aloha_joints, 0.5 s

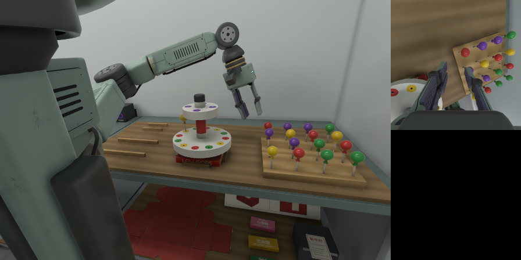R joints -16 104 73 92 67 87 124, 645 -351 141, -7 -34 -94, -41 -85 33, 38. Torso joints 605. Base. Camera 6 -255 335, 92 14 -38, 12 -99 -6
[-0.280, 1.820, 1.270, 1.599, 1.178, 1.527, 2.163, 0.32, 0.605, 0.000, 0.000, 0.000]

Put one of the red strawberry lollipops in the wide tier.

[-0.177, 1.798, 1.335, 1.544, 1.232, 1.467, 2.116, 0.32, 0.605, 0.000, 0.000, 0.000]
